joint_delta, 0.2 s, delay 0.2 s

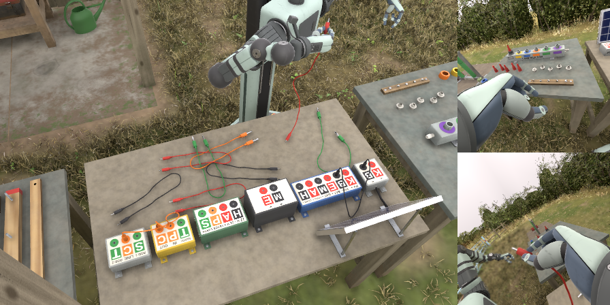R joints 147 88 82 104 38 -63 10, 334 -260 545, -36 92 -14, 93 37 0, 0, tips 14 29 104, 14 47 105, 6 38 52, -9 36 47. L joints 169 20 -67 127 -56 -24 -23, 346 374 252, 6 -54 -84, -99 -12 0, 14, tips 13 -20 104, 13 -58 105, 6 -37 62, -9 -34 55. Torso joints 714. Base. Camera 761 -1199 1238, -39 43 -81, 74 67 0

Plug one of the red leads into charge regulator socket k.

R507434472452759485130499t503525489i505476488r500499501 L501499499500500499501499t500500500i500500500m499500500r500500500
